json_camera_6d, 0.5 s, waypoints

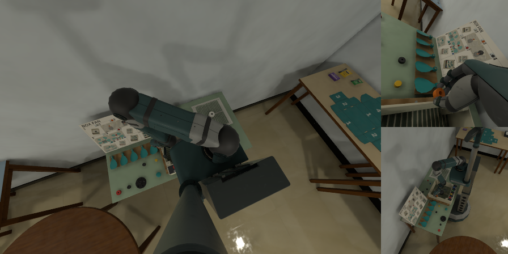R -229 136 908, 0 37 93, -96 -26 10, 14, tips 15 31 124, 24 62 126, 6 59 125. Base. Camera 1791, 0 -36 -93
{"arm": {"position": [-0.229, 0.136, 0.908], "rotation": [-0.282, 0.892, -0.352, -0.959, -0.263, 0.102], "gripper": 0.014, "thumb": [0.015, 0.031, 0.124], "index": [0.024, 0.062, 0.126], "middle": [0.006, 0.059, 0.125]}, "base": [0.000, 0.000, 0.000]}

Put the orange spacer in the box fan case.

{"arm": {"position": [-0.079, 0.092, 0.941], "rotation": [-0.624, 0.729, -0.282, -0.781, -0.583, 0.223], "gripper": 0.000, "thumb": [0.017, 0.048, 0.119], "index": [0.022, 0.052, 0.123], "middle": [0.006, 0.053, 0.122]}, "base": [0.000, 0.000, 0.000]}
